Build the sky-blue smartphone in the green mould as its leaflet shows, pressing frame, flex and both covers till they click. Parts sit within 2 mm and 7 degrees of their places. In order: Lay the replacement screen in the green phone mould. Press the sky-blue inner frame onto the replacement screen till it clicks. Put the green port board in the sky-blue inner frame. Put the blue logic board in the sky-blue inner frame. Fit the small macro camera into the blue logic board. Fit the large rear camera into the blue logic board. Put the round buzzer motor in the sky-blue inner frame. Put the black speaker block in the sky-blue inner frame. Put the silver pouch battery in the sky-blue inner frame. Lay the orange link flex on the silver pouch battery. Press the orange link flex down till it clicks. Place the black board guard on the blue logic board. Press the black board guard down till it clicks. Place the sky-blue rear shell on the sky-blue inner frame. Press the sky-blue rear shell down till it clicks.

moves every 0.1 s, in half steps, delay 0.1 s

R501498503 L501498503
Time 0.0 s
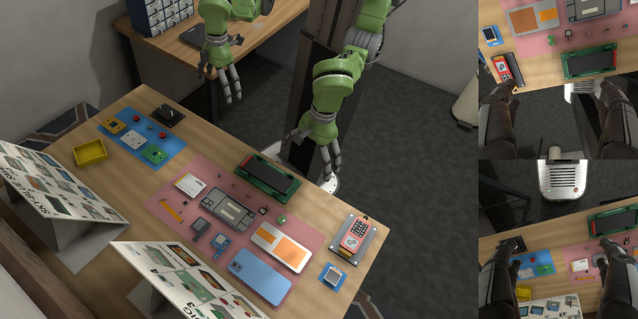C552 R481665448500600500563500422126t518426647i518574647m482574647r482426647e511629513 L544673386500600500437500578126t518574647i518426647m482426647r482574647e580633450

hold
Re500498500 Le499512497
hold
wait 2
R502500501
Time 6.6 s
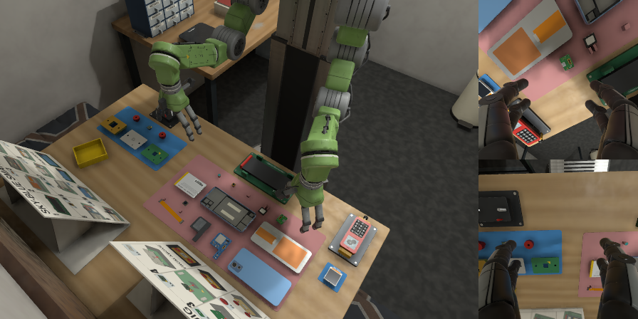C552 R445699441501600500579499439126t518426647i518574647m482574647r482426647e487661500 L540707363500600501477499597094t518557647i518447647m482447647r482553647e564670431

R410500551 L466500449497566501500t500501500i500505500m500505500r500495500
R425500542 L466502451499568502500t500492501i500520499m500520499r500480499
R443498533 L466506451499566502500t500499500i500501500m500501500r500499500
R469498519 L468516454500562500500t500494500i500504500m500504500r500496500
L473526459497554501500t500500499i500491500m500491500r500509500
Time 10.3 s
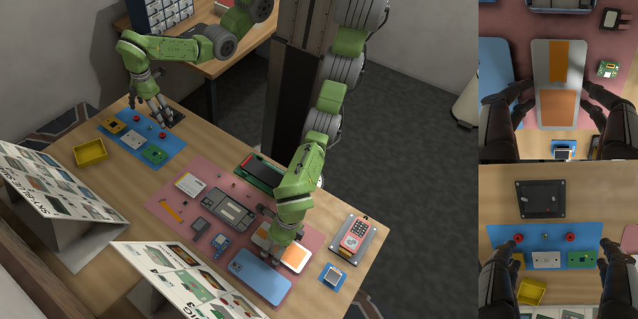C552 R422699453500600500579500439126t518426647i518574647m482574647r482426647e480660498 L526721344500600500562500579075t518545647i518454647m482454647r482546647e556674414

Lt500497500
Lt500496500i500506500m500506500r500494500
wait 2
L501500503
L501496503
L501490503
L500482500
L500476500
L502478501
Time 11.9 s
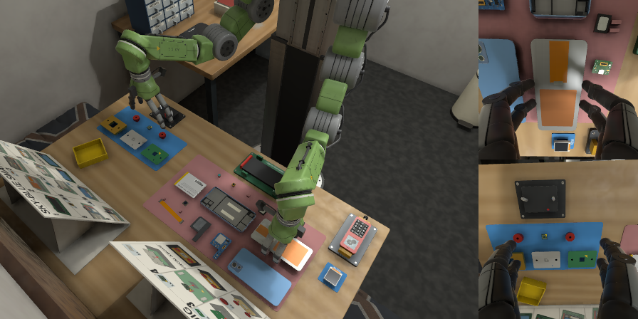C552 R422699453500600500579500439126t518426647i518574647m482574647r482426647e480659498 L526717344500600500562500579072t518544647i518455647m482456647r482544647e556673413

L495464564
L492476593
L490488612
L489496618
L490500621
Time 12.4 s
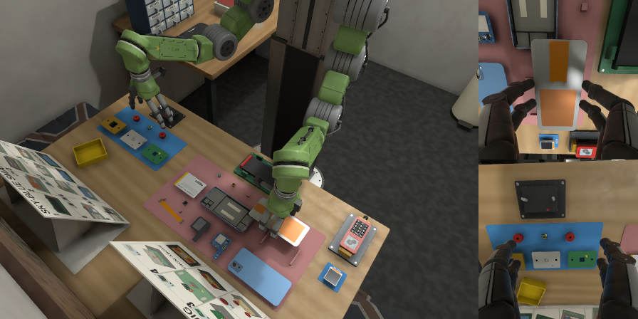C552 R422699453500600500579500439126t518426647i518574647m482574647r482426647e480659498 L525711361500600499562501579072t518544647i518456647m482456647r482544647e559674426

L490500621
L490500621
L489502618
L491510609
L492518593
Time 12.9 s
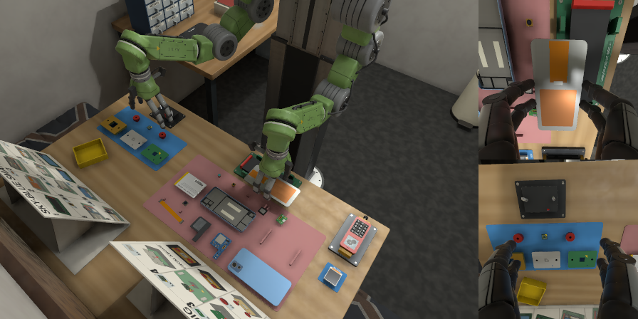C552 R422699453500600500579500439126t518426647i518574647m482574647r482426647e480659498 L522710389500600499562501579072t518544647i518456647m482456647r482544647e570673446

L496528560
L499534530
L500526509
L501510503
hold
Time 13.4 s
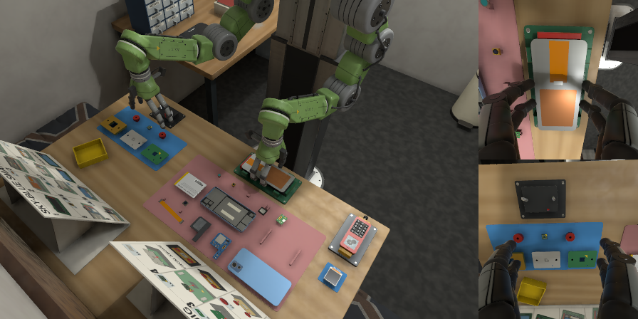C552 R422699453500600500579500439126t518426647i518574647m482574647r482426647e480660498 L520716405501600500562500579072t518544647i518456647m482456647r482544647e577675452

hold
L501504503
L501508503
L502510501
L502508501
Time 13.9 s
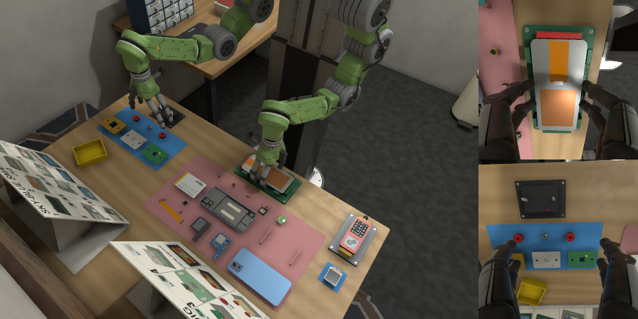C552 R422699453500600500579500439126t518426647i518574647m482574647r482426647e480660498 L520718405500600500562500579072t518544647i518456647m482456647r482544647e577675452

hold
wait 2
Lt500499500i500502500m500503500r500498500
L502496501t500501500i500501500m500500501r500500501
L502492501i500499500m500499500r500501500
L502488501t500502500i500498500m500498500r500501500
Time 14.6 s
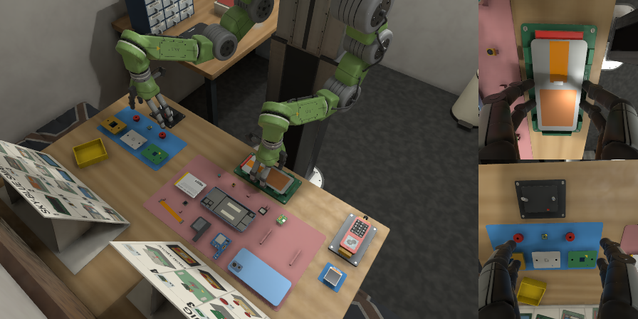C552 R422699453500600500579500439126t518426647i518574647m482574647r482426647e480660498 L520719405500600500562500579073t518544647i518455647m482455647r482545647e578675453

L502484501t500502500i500497500m500498500r500502500
L502482501t500503500i500497500m500497500r500503500
Lt500503500i500497500m500497500r500504500
Lt500503500
hold
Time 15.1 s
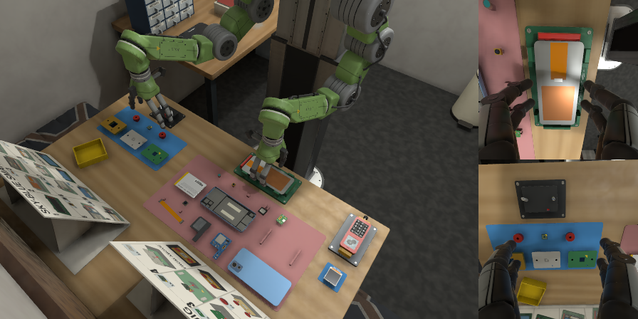C552 R422699453500600500579500439126t518426647i518574647m482574647r482426647e480660498 L520716405500600500562500579079t518547647i518452647m482453647r482547647e577674452

hold
L489482490t500499500
L476468476t500499500
L454468457
L439482441
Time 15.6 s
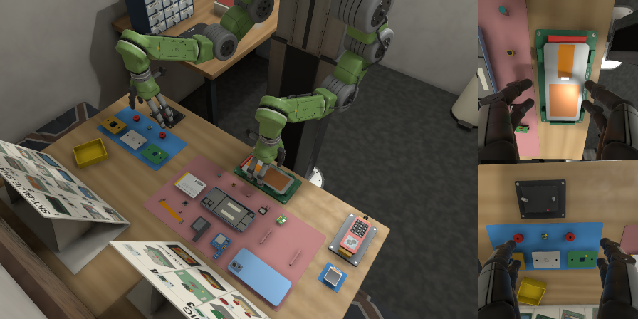C552 R422699453500600500579500439126t518426647i518574647m482574647r482426647e480660498 L518713403500600500562500579082t518549647i518451647m482451647r482549647e574673450

L430492432
L429496429
L430498432
L430498432
L438504438
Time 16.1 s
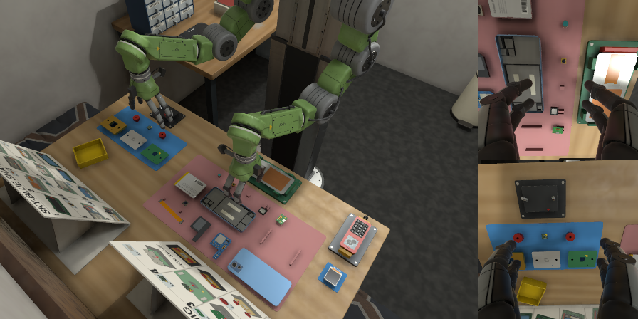C552 R422699453500600500579500439126t518426647i518574647m482574647r482426647e480660498 L499711384501600501562499579082t518549647i518451647m482451647r482549647e556670434

L446512446
L462524463
L479528479
L493520492
hold
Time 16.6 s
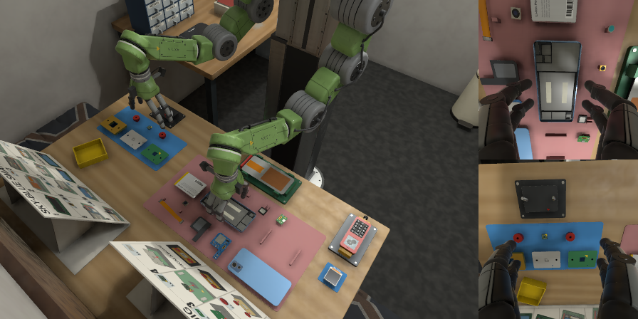C552 R422699453500600500579500439126t518426647i518574647m482574647r482426647e480660498 L488715374501600501561499579082t518549647i518451647m482451647r482549647e545668424

Le506486505
Le503488504
hold
L502500501
L502502501
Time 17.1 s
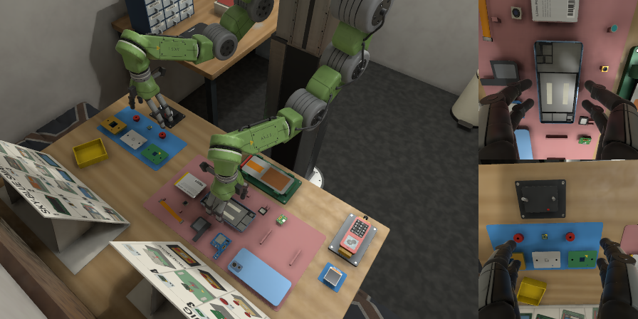C552 R422698453500600500579500439126t518426647i518574647m482574647r482426647e480659498 L488716374500600500562500579082t518549647i518451647m482451647r482549647e545667424

L502508501
L503514499
L503518499
L502518501
L501514503
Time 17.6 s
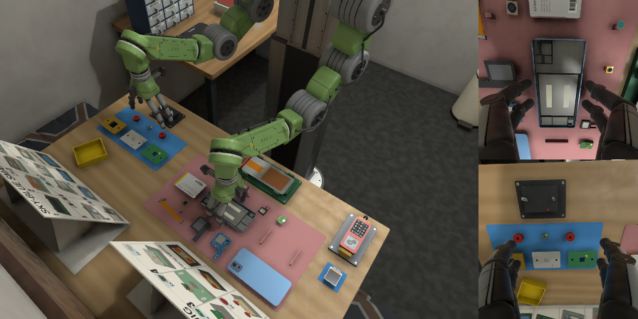C552 R422699453500600500579500439126t518426647i518574647m482574647r482426647e480659498 L488719373500600500562500579082t518549647i518451647m482451647r482549647e545668424

L502510501
hold
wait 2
Lt500496500i500505500m500504500r500496500
hold
L501498503t500496500m500504500
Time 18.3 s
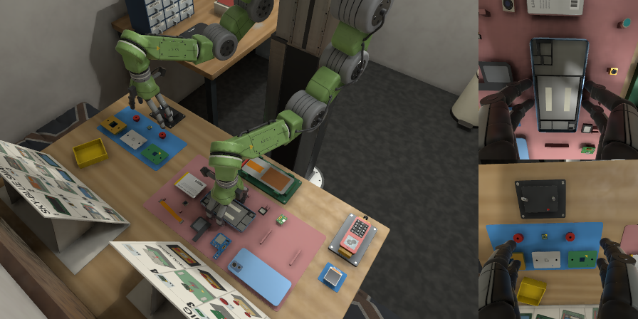C552 R422699453500600500579500439126t518426647i518574647m482574647r482426647e480659498 L488721373500600500562500579080t518548647i518452647m482452647r482549647e545669424

Lt500501500m500501500r500499500
Lt500497500i500507500m500507500r500494500
L502498501t500496499i500509499m500508499r500492499
Lt500494499i500510499m500509499r500491499
L502496501
L502494501t500494500i500508500
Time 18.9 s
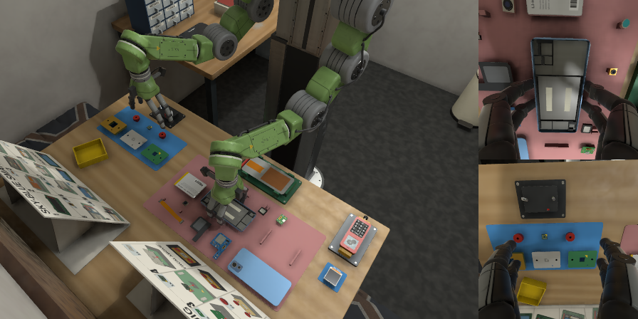C552 R422699453500600500579500439126t518426647i518574647m482574647r482426647e480659498 L488721374500600500562500579072t518545646i518457646m482457647r482545647e545669425

L502490501t500496500i500506500m500505500r500493500
L502486501t500497500i500505500m500504500r500495500
L502480501i500504500m500503500r500496500
L502482501t500498500
Lm500503500
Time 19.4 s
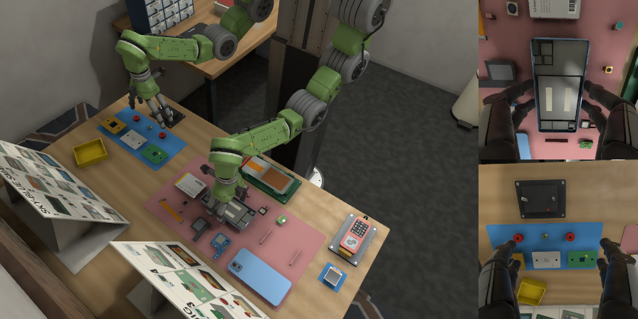C552 R422699453500600500579500439126t518426647i518574647m482574647r482426647e480659498 L489718374500600500562500579073t518545646i518456647m482456647r482545647e545668424

Li500504500
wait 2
L509480509
L519466520i500505500m500504500
L541466539
L561476559
